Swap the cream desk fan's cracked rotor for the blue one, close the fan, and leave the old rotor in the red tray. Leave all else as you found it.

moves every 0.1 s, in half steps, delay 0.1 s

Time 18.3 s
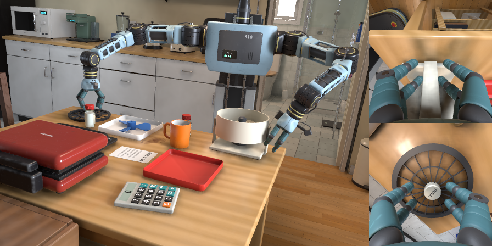C518 R397611642500600500415500447058t518462631i519537631m481537631r481463631e443531699 L588615554460590517461500408045t519531631i519470631m481479631r481521631e661538595

R628414442
R632416442e508502514
R634418442499502498500
R634418442499506498500
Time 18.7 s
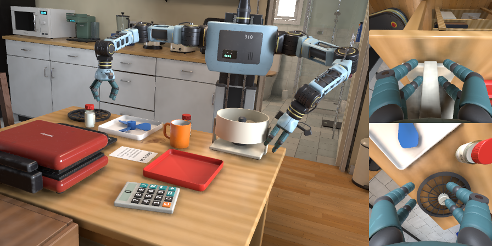C518 R417597632499600500415499447056t518464631i519537631m481536631r481463631e445531703 L588615554460590517461500408045t519531631i519470631m481479631r481521631e660538595

R638424440499512498500
R641434439501516497500
R646450434501518497500
R650468433501520497500
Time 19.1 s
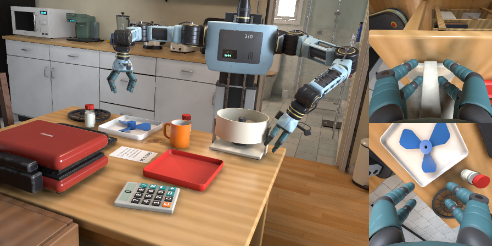C518 R439585622499600499412499453056t518464631i519537631m481536631r481463631e442530697 L588615554460590517461500408045t519531631i519470631m481479631r481521631e660538595

R652482432499522498500
R653492431499524498500
R654496433499524498500
R656500433499524498500
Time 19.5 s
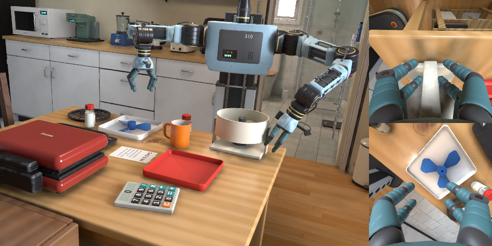C518 R462582611499600500407499464056t518464631i519537631m481536631r481463631e438528681 L588615554460590517461500408045t519531631i519470631m481479631r481521631e660538595

R656500433499524498500
R656500433499524496500e520486341 Le497502497
R656500433499524496500
R655500431499522498500
